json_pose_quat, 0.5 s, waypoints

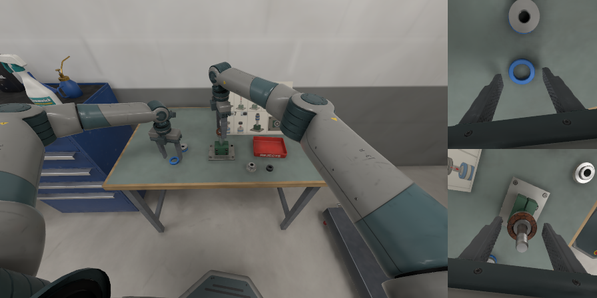R 724 110 937, 0 0 -100, -92 -40 0, 72. L 627 343 821, 0 0 -100, -1 -100 0, 70. Base. Head 8 45. Camera 137 14 1415, 69 10 -71, 14 -99 0
{"right": {"position": [0.724, 0.110, 0.937], "rotation": [0.001, 0.837, -0.547, 0.000], "gripper": 0.072}, "left": {"position": [0.627, 0.343, 0.821], "rotation": [0.000, -1.000, 0.003, 0.001], "gripper": 0.070}, "base": [0.000, 0.000, 0.000], "head": [0.144, 0.788]}

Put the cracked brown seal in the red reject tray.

{"right": {"position": [0.724, 0.111, 0.969], "rotation": [-0.001, 0.838, -0.546, 0.000], "gripper": 0.037}, "left": {"position": [0.629, 0.344, 0.798], "rotation": [0.000, -1.000, 0.003, 0.000]}, "head": [0.144, 0.787]}
